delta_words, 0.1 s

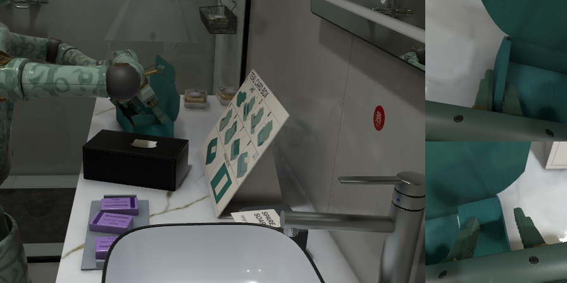R -137 573 1648, 51 84 20, 37 0 -93, 51. L -221 637 1858, 63 73 26, 38 0 -92, 10. Base. Camera 658, 2 37 93, 100 -5 0

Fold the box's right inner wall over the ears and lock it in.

R left 2 down 30 away 8 tipaway 1 ccw 1 tipright 2 close 7 L right 3 down 12 away 1 tipaway 1 tipright 1 close 1 B500500500
